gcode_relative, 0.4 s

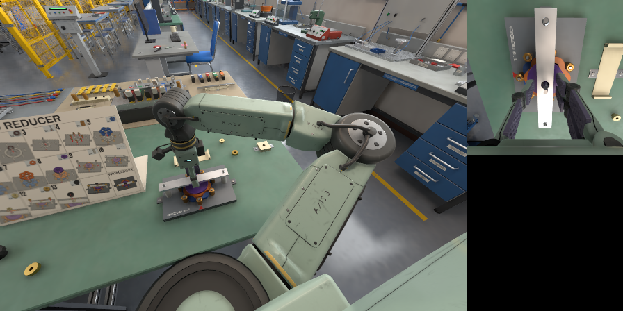R 578 -33 88, 0 0 -100, 100 -9 0, 40. Base. Camera 231 -30 520, 64 -26 -72, -38 -93 0

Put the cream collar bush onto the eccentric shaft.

G91 G1 X25.1 Y-19.4 Z49.9 A0.0 B0.0 C0.0 S43.4
